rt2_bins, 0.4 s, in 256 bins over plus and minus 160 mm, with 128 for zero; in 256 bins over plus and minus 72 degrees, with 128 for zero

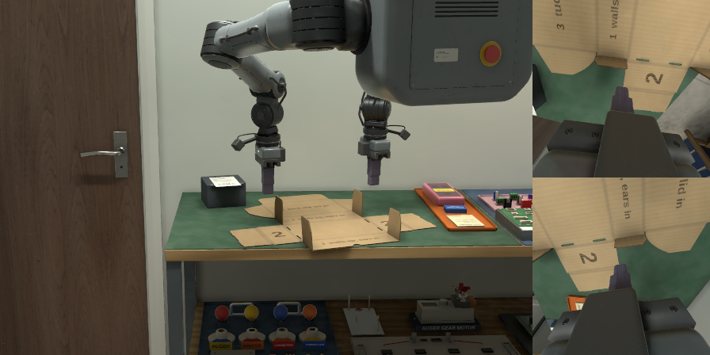R 562 -138 105, 1 1 -100, 100 5 1, 0. L 560 179 105, 1 -1 -100, -100 7 -1, 0. Base. Camera -1347 793 610, 93 -30 -23, -31 -95 0

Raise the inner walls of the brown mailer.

0 92 69 127 128 128 135 255 91 187 127 128 128 121 254 128 128 128
